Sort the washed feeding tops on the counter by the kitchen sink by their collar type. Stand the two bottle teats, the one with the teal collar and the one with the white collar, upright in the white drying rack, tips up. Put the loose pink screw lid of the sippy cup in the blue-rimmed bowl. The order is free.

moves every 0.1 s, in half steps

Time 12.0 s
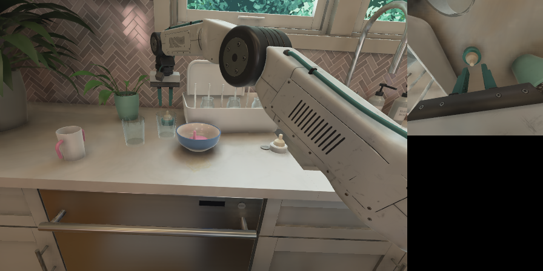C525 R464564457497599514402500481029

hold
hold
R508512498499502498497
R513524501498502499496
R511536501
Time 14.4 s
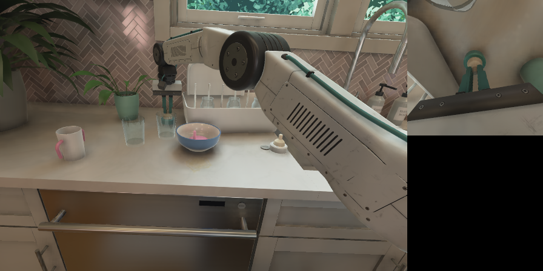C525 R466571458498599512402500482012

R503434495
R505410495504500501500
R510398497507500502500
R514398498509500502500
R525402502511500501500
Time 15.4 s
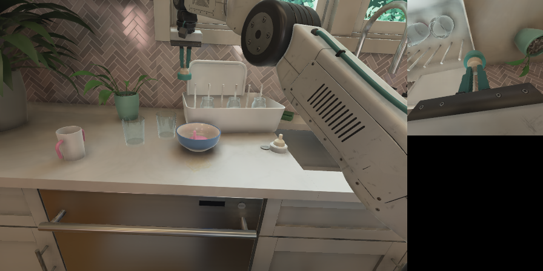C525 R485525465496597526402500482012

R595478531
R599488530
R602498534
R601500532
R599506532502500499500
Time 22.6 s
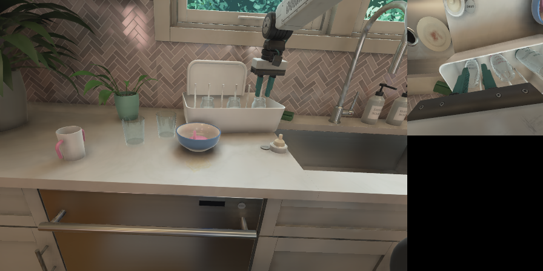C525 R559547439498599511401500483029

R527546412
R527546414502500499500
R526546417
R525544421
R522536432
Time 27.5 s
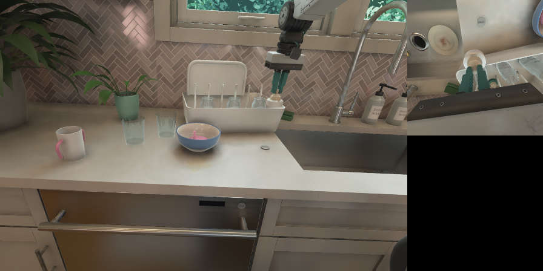C525 R566539433498599511401500484011

R491456591
R491460593502498499500
R492464595
R490470598
R491476600
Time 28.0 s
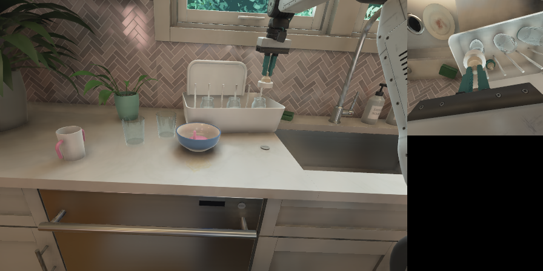C525 R563528460498599511401500483011

R489480600502500501500
R490486596509500502500
R492492589515500502500
R494496574521500503500
R495504561524500504500
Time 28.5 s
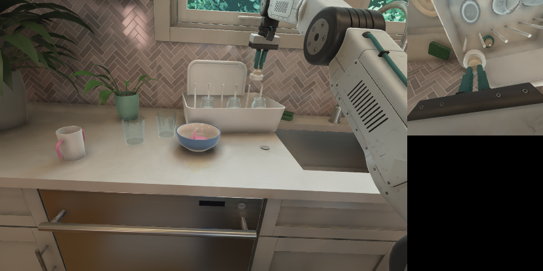C525 R561525483497598520401500483011

R496500540521500503500
R498506523513500501500
R500500506506500500500
R499504498504500501500
R500502494
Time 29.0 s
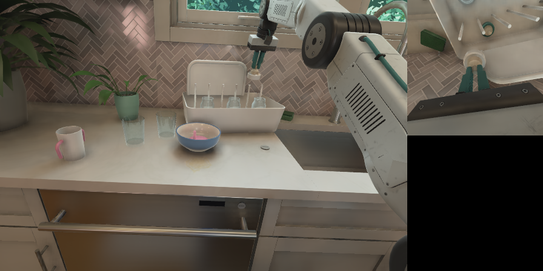C525 R560526490495595531401500483011

hold
hold
hold
hold
R500504492
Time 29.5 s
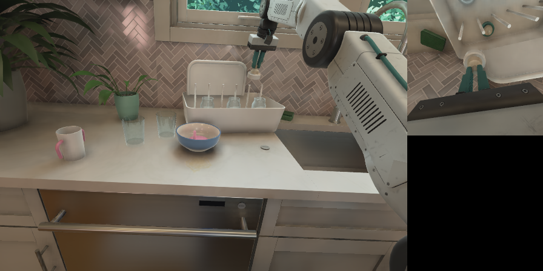C525 R560525491495595531401500483011

R501504489
R499500490500500500500
hold
R500504494
hold
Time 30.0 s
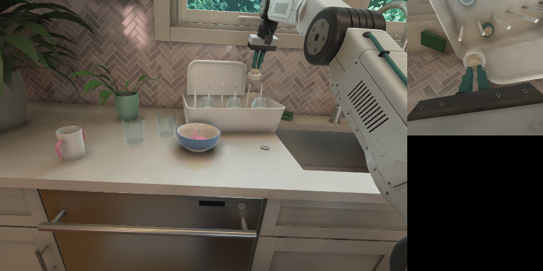C525 R560526490495595531401500483011

hold
R501506496
R501512496
R502520493496500499500
R502532493492500500500
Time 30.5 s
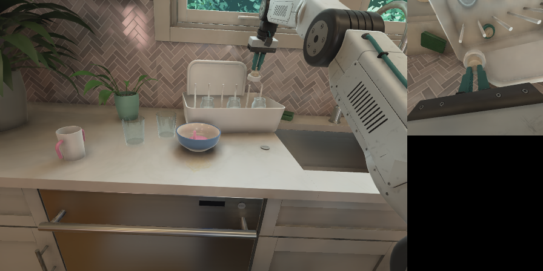C525 R560529490495596528401500483011

R501554496489500499500
R501568496489500499500
R501582496489500497500
R501590496487500497500
R499594496487500499500
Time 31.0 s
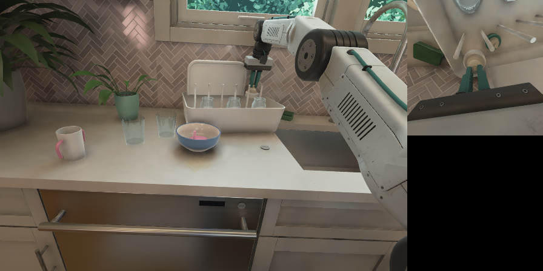C525 R560550491497598517401500483011

R501592496489500499500
R500586494491500498500
R501576496491500498500
R501560496
R500544494
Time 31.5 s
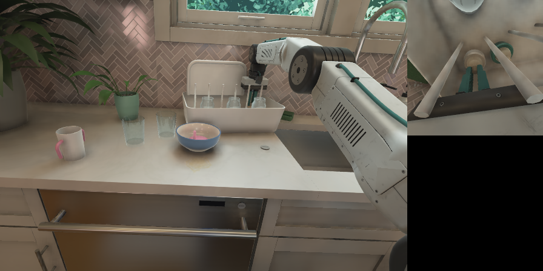C525 R560570491498599510401500483011

R500524494
R501514496500500500518
hold
R500502494
hold
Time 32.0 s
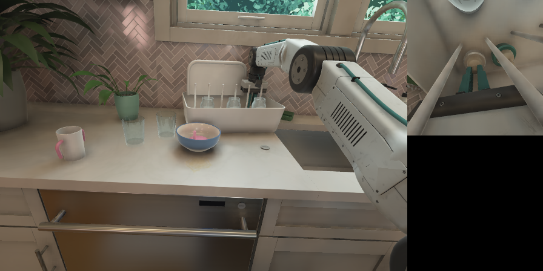C525 R560573491498599510401500483017

hold
hold
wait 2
R500486494
R500466494502500499500
R500440494506500500500
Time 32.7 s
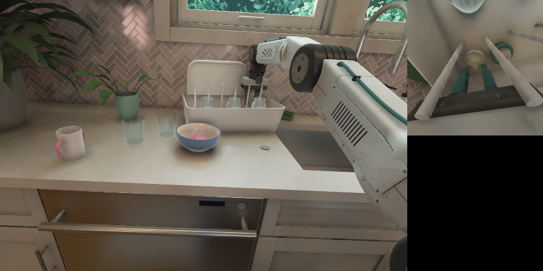C525 R560568491499599511401500483029

R500420492509500502512
R502408483507500502500
R504408476504500501540
R506406467502500499540
R506408459500500500540
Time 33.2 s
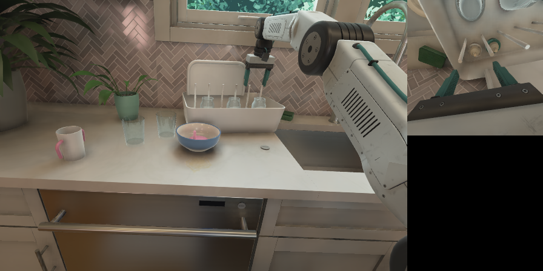C525 R561542486497599515401500483093

R505416455498500501532
R506424453496500499500
R507442455496500499500
R505458457496500499500
R505476464496500499500
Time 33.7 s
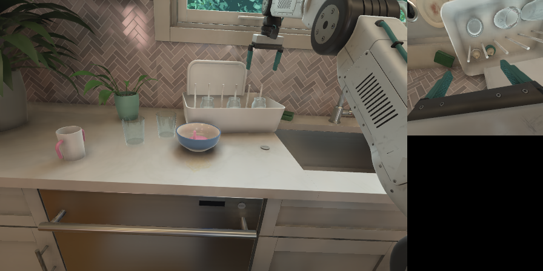C525 R563526476498599512401500483110

R504492476496500499500
R503498487
hold
hold
hold
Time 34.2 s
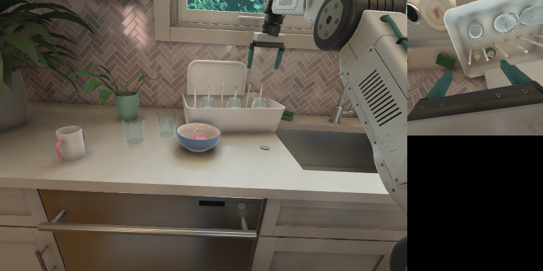C525 R563525474498599510401500483110

hold
hold
hold
hold
hold
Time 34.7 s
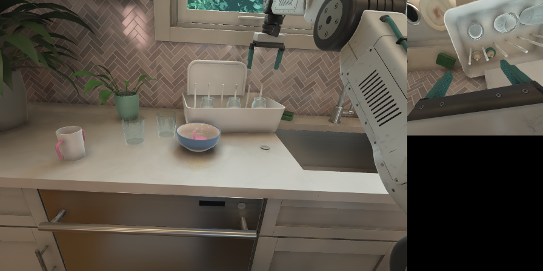C525 R563525474498599510401500483110

done
